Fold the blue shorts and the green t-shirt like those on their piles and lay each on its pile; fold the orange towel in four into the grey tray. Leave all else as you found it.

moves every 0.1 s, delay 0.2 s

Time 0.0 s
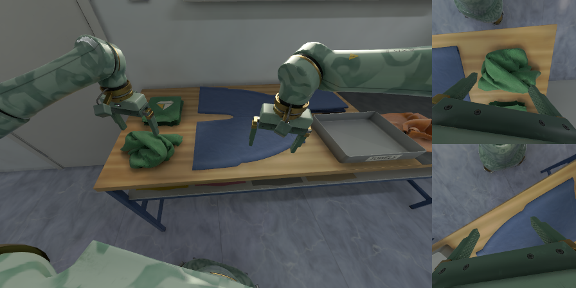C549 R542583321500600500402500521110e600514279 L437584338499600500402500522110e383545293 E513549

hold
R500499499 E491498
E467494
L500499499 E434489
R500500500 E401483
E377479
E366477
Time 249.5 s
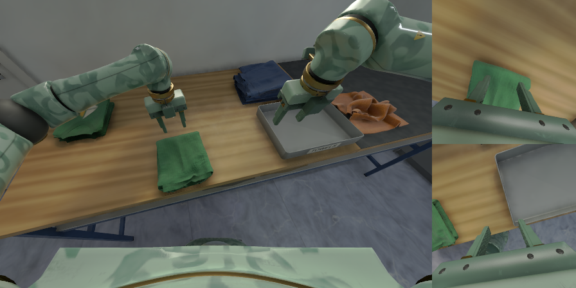C555 R552576326499599517598497518060e618526285 L463599337501600496595500530057e403550297 E500555

L500500499501552498500e504516497
L499500499501553498500
L499499499501553498500
L500499500501553498500
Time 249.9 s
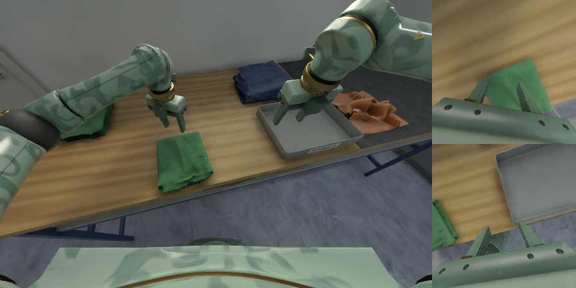C555 R552576326499599517598497518060e618527285 L463599337501600496589497454057e405555297 E500555

L501500500501549498500
L500500500501531499500
hold
hold
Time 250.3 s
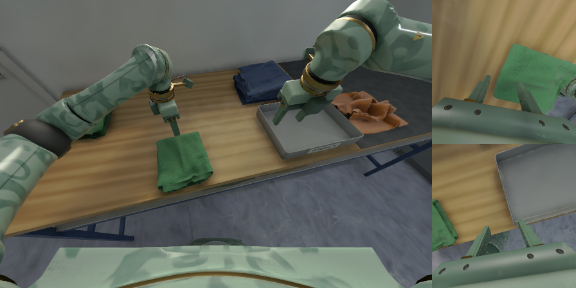C555 R552576326499599517598497518060e618527285 L463599337501600496535496407057e407561296 E500555

hold
L501508499499500500500
L502517499
L502521500
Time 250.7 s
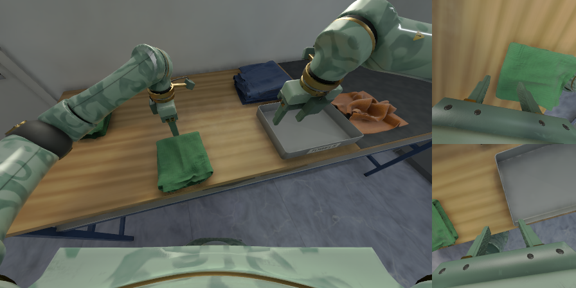C555 R552576326499599517598497518060e618527285 L463599337501600497531496405057e407562295 E500555

L501519501499500500500e506517495
L501517500
L500515499
L500513499500500499500
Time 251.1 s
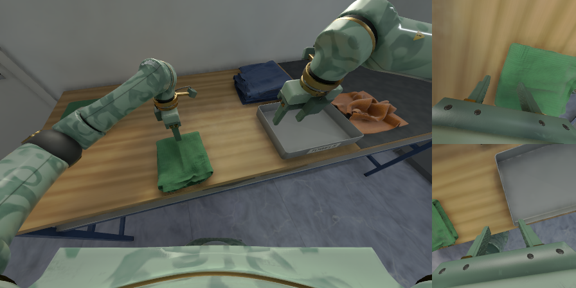C555 R552576326499599517598497518060e618526285 L464608337501600494531494405057e410567294 E500555

L500513499499500499500
L500513500
L500512500
L500508500
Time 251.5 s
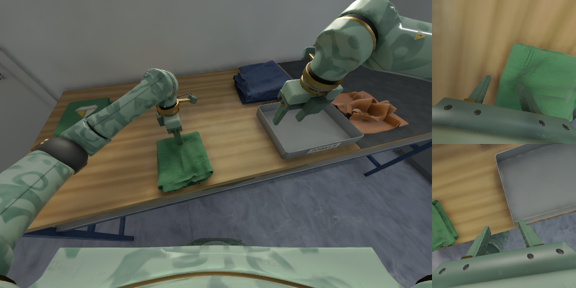C555 R552576326499599517598497518060e618526285 L464614337502600493531493405057e411572292 E500555

hold
hold
hold
hold
hold
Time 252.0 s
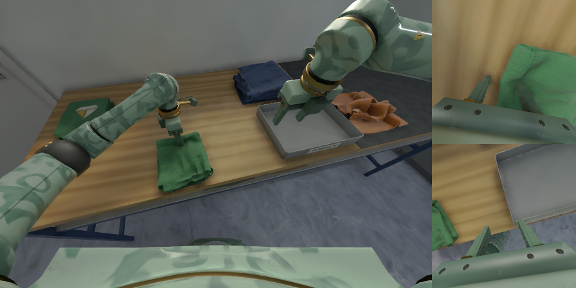C555 R552576326499599517598497518060e618527285 L464616337502600493531493405058e412574291 E500555

L500502499500499500494
L500502498500499500488
L501502497500500500500
L501502497500500500483
L501502497499500500500
L501502496499500500477
